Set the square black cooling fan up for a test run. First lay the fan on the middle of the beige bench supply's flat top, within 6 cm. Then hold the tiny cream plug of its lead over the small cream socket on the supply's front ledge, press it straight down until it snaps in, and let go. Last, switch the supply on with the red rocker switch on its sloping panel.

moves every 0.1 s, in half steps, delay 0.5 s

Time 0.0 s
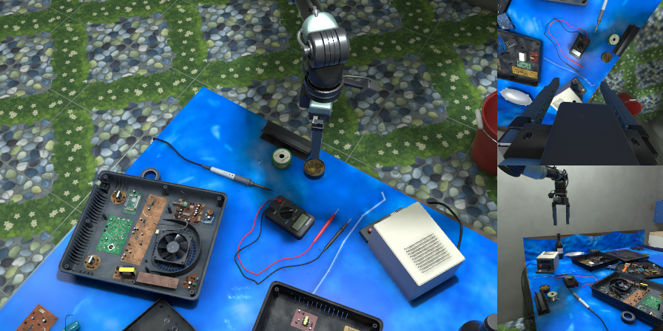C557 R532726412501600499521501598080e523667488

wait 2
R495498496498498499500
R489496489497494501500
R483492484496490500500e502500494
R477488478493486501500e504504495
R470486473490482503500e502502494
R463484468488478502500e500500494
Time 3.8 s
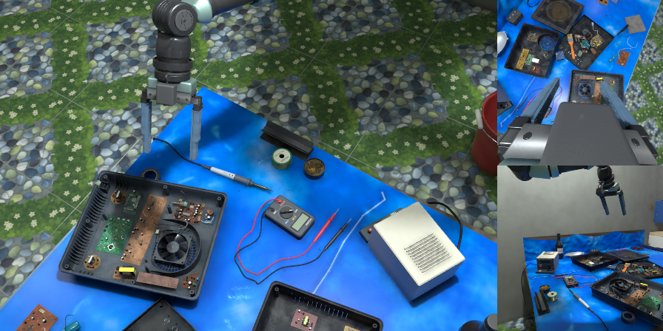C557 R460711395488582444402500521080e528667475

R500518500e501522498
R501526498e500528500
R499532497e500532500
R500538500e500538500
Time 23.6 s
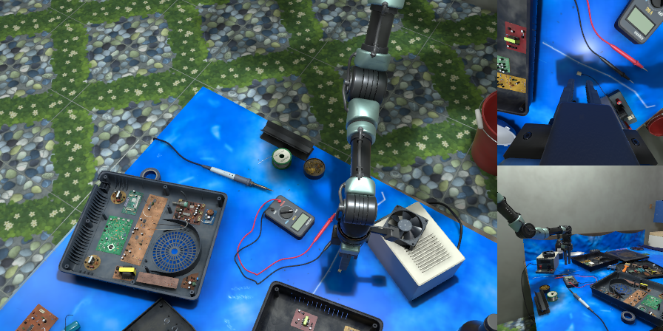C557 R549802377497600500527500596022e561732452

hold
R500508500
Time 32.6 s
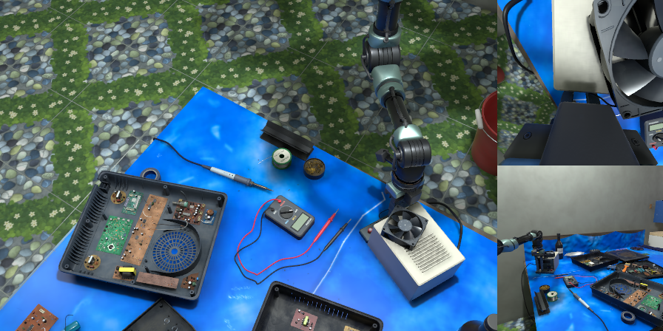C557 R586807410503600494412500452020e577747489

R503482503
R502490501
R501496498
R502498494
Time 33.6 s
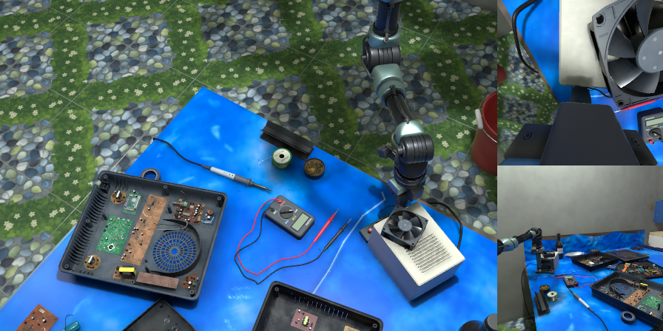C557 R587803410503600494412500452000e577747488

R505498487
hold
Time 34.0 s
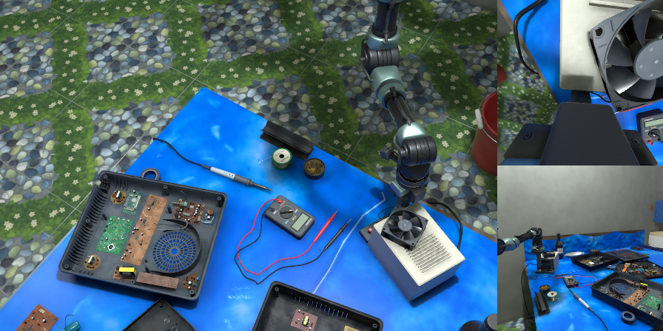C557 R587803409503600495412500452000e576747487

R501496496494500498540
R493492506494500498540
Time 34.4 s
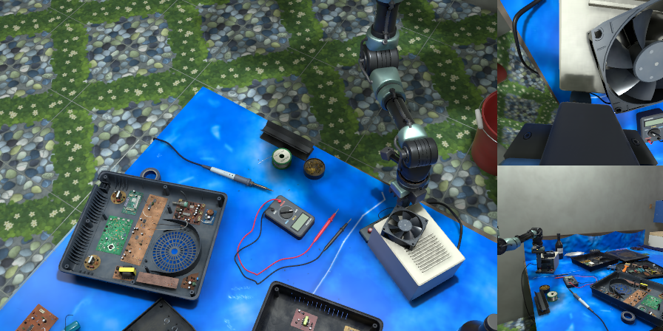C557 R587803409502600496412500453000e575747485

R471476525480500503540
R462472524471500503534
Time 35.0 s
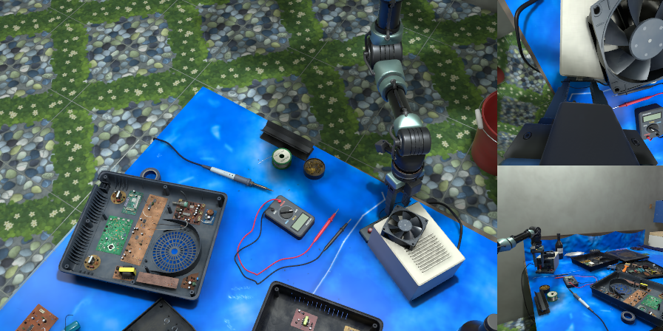C557 R584800412503599489412497452046e580748494

R466470514470500505500
R476480512479500504500
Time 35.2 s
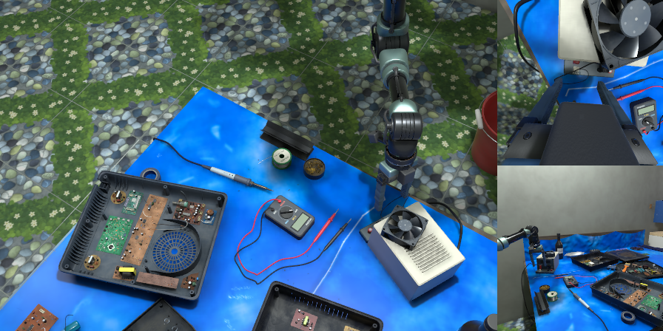C557 R580797415502598478412492453075e587747503

R486488507488500502500
R493494501494500500500
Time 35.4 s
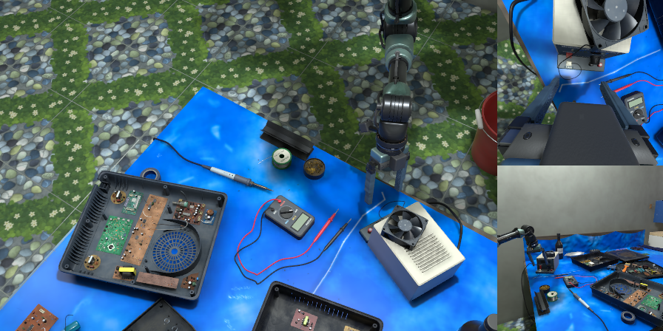C557 R575793417500593464412483455080e593744512

hold
hold
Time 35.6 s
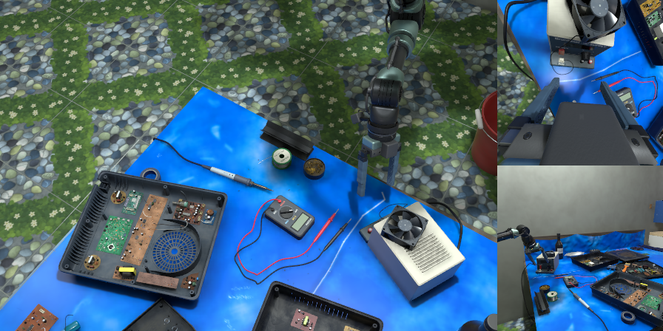C557 R571789419499588452413475458080e598740520

hold
hold
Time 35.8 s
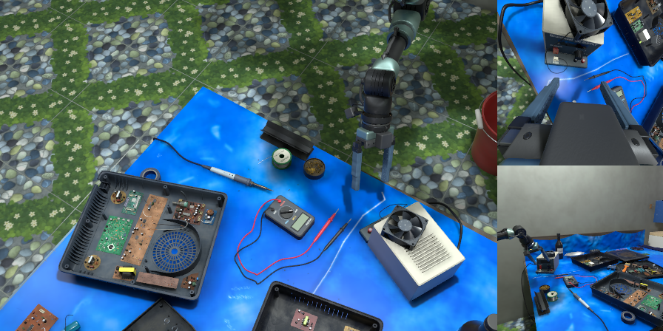C557 R568786420497583444413470460080e600738524

hold
hold
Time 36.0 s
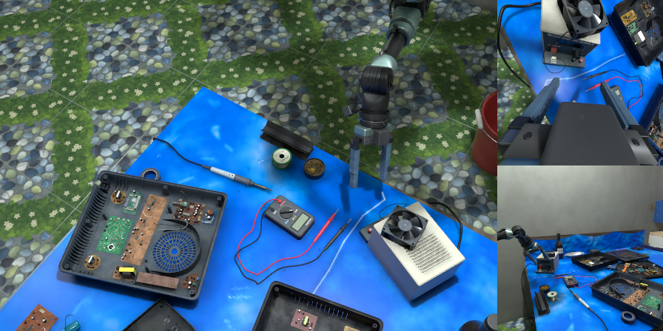C557 R567785420497581442413469461080e600737526

hold
hold
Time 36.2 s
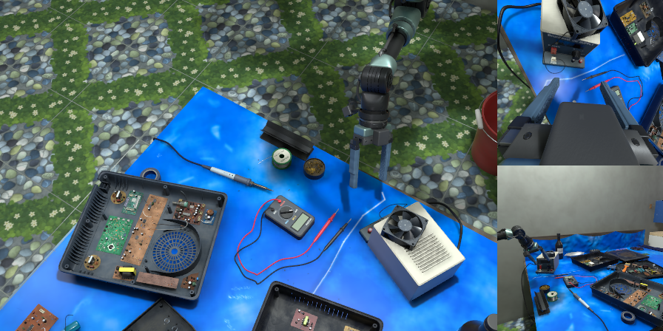C557 R567785420497581442413469461080e600737526

hold
hold
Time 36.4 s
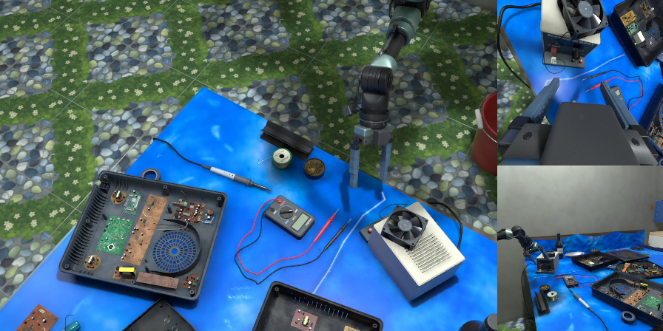C557 R567785420497581442413469461080e600737526

hold
hold
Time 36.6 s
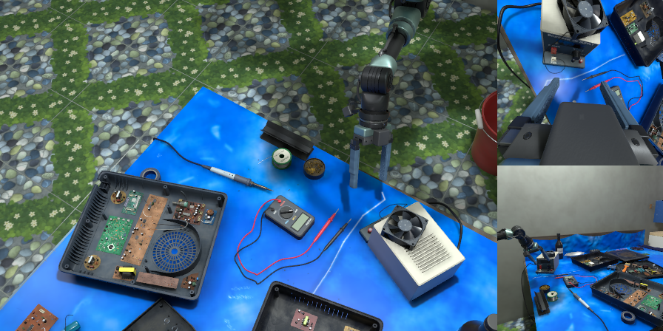C557 R567785420497581442413469461080e600737526

hold
hold
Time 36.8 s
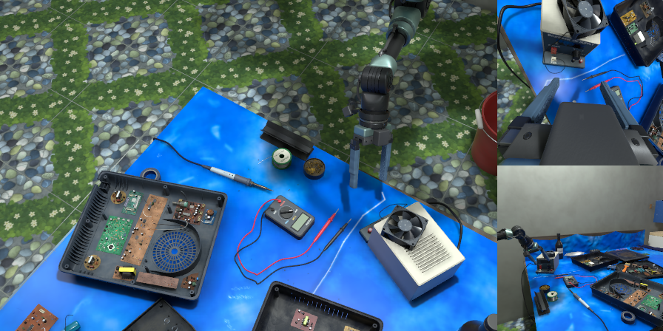C557 R567785420497582442413469461080e600737526

done
